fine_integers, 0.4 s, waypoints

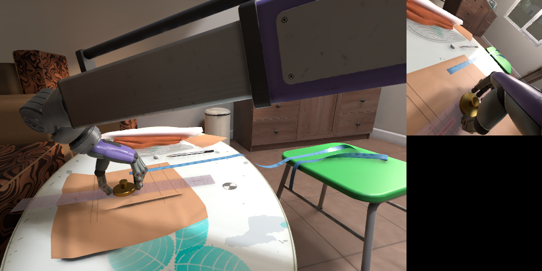R 531 -484 468, -2 -1 -100, -94 -34 2, 52, tips 16 13 122, 21 81 123, 3 80 124, -12 73 120, -28 75 108. Camera 453 27 733, -23 -93 -29, -97 24 -2
53087,-48430,46828,25582,-17924,-229,5244,1562,1327,12163,2135,8117,12320,327,8026,12357,-1238,7268,11967,-2792,7502,10755

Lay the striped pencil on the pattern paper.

53118,-48452,47142,25584,-17922,-232,6708,1468,648,12186,2138,8795,12325,427,8826,12257,-1239,8866,11972,-2793,8931,10429
